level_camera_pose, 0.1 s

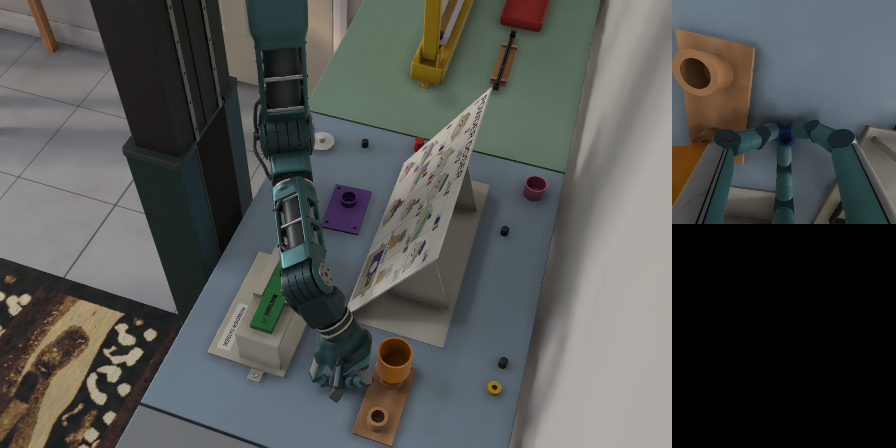R 12 1141 563, 0 100 0, -79 0 61, 19, tips 0 -16 152, 16 9 152, -16 9 152. Base. Camera 1159, 0 78 62, 100 0 0
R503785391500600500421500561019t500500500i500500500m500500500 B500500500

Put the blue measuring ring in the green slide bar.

R502782391500600500421500561003t500506497i492495496m508495496
